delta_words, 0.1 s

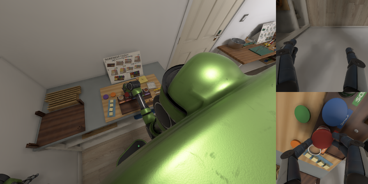R -105 769 510, -10 99 9, 77 13 -62, 50, tips 0 -33 144, 12 33 146, -12 33 146. L -639 787 -178, -14 99 2, 25 6 -97, 126, tips 0 75 145, 12 -74 147, -12 -74 147. Base. Head -45 55. Camera 871, 0 82 57, 100 0 0

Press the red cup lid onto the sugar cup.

R down 4 near 1 tipaway 0 close 15t500531489i500473492m500473492 L right 0
